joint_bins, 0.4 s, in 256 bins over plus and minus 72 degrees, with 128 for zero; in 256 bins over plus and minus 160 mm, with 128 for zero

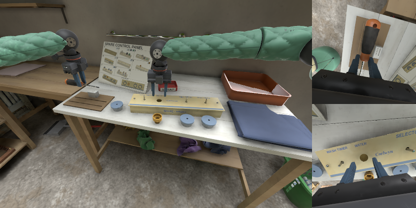R joints 109 25 -102 105 105 -82 -103, 711 35 98, 0 0 -100, -1 -100 0, 50. L joints 114 66 -105 105 98 -95 118, 734 457 131, 1 5 -100, 99 -17 0, 26. Torso joints 444. Base. Camera 149 10 439, 81 6 -59, 8 -100 0

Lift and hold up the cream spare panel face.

128 128 128 128 128 128 128 115 122 130 125 129 123 135 128 0 128 128 128 128
